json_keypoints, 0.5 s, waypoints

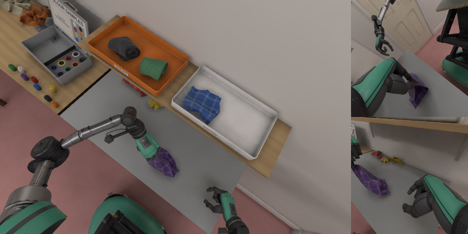R 461 -177 157, -9 55 -83, 95 31 10, 16, tips 15 25 124, 15 68 125, 6 43 74, -10 40 66, -21 39 60. L 439 120 162, -3 -13 -99, 26 96 -13, 0, tips 15 -38 125, 17 -53 126, 6 -45 63, -10 -43 56, -22 -42 51. Base. Camera 322 3 978, 38 15 -91, 58 -81 11
{"right": {"points": [472.5, -243.0, 256.8, 444.5, -182.5, 155.5, 478.2, -171.5, 159.0], "thumb": [14.7, 25.2, 124.0], "index": [15.3, 68.3, 125.3], "middle": [6.2, 43.5, 74.3], "ring": [-9.7, 40.1, 66.3], "little": [-21.4, 39.1, 59.8]}, "left": {"points": [442.9, 135.2, 280.6, 441.9, 129.2, 160.4, 436.7, 110.1, 163.0], "thumb": [15.3, -38.5, 125.0], "index": [16.6, -52.5, 125.9], "middle": [6.4, -45.3, 62.5], "ring": [-10.0, -42.7, 56.2], "little": [-22.0, -41.9, 50.9]}, "base": [0.0, 0.0, 0.000]}

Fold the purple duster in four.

{"right": {"points": [474.2, -257.8, 255.0, 442.8, -180.7, 166.7, 476.7, -171.3, 169.9], "thumb": [14.7, 25.1, 124.0], "index": [14.3, 68.5, 125.2], "middle": [6.1, 43.4, 74.3], "ring": [-9.8, 39.7, 66.0], "little": [-21.5, 39.3, 59.7]}, "left": {"points": [436.5, 134.9, 358.6, 435.0, 123.0, 238.8, 432.7, 103.5, 242.4], "thumb": [18.2, -69.5, 110.3], "index": [22.5, -21.3, 110.2], "middle": [6.4, -44.5, 63.2], "ring": [-10.0, -42.8, 56.0], "little": [-21.6, -42.0, 51.0]}}
